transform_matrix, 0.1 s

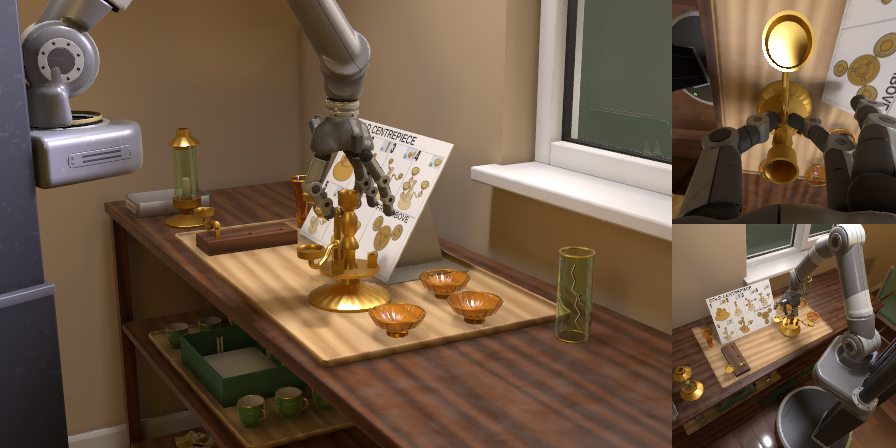R 503 -189 953, 0 8 -100, 96 -27 -2, 9, tips 0 -18 174, 30 95 176, 0 14 176, -30 94 176. Base. Camera -715 -1387 1374, 69 68 -26, 70 -71 -1
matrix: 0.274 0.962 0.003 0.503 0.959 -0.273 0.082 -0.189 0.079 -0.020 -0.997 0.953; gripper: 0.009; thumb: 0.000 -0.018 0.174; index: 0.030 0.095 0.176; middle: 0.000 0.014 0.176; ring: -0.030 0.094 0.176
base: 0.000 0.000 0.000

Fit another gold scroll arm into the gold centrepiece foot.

matrix: 0.274 0.962 0.004 0.503 0.959 -0.274 0.077 -0.189 0.075 -0.017 -0.997 0.950; gripper: 0.000; thumb: 0.000 0.004 0.164; middle: 0.000 -0.020 0.157; ring: -0.030 0.095 0.176
